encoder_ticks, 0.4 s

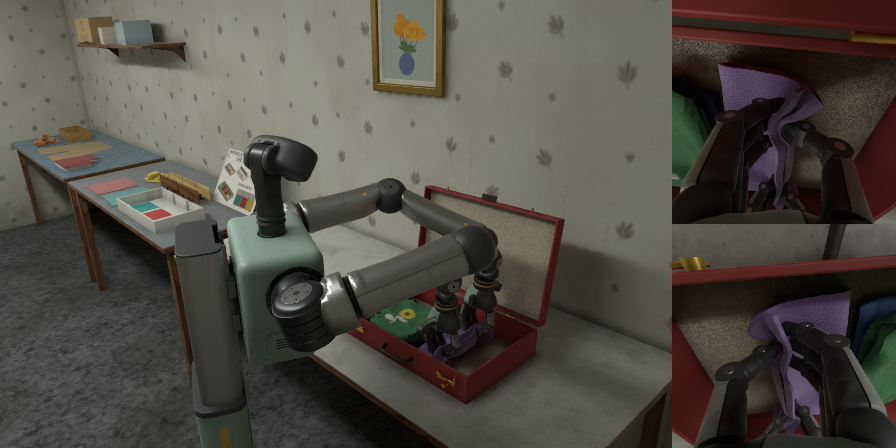R joints 107 6 -120 97 -55 12 67, 494 27 52, 1 9 -100, -41 91 8, 5, tips 0 -10 144, 23 5 145, 0 13 148, -23 8 146. L joints 103 2 -130 60 -66 32 -97, 630 89 52, -8 5 -100, 40 -91 -8, 6, tips 0 10 143, 23 -7 145, 0 -13 147, -23 -7 145. Torso joints 687. Base. Camera -84 -1147 949, 23 90 -36, 96 -27 -6
3264,2119,688,3157,1419,2186,2811,5,0,-10,144,23,5,145,0,13,148,-23,8,146,3215,2069,574,2733,1298,2412,946,6,0,10,143,23,-7,145,0,-13,147,-23,-7,145,687,0,0,2048

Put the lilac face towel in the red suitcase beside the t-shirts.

3256,2156,654,3160,1456,2178,2774,0,0,-3,141,23,4,144,0,4,144,-23,4,144,3175,1987,534,2613,1297,2463,925,0,0,4,141,23,-6,144,0,-7,144,-23,-6,145,687,0,0,2048
